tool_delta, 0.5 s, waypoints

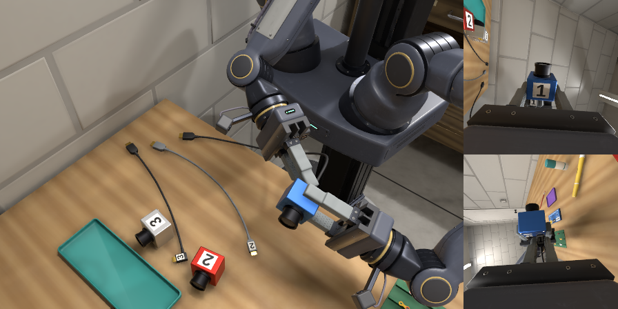R 123 526 393, 40 34 -85, -22 94 27, 15. L 115 521 359, -85 -32 42, 23 -94 -26, 50. Camera 722, 0 76 65, 100 0 0

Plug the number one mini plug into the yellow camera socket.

R496500497500501500521 L498500501500499500490
